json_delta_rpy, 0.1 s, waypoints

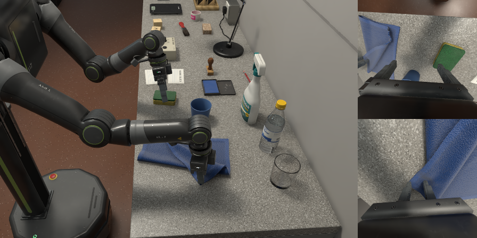R 706 -356 927, 10 -3 -99, 28 96 0, 31. L 595 -11 1013, 17 -26 -95, 2 97 -26, 110. Camera 574 -953 1716, 6 74 -67, 100 -7 2

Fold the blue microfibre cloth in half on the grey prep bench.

{"right": {"position": {"x": -0.4, "y": 1.4, "z": -3.6}, "rotation": {"roll": -0.2, "pitch": 0.3, "yaw": -0.1}, "grip": 0.26}, "left": {"position": {"x": 0.7, "y": 0.1, "z": 0.2}}}
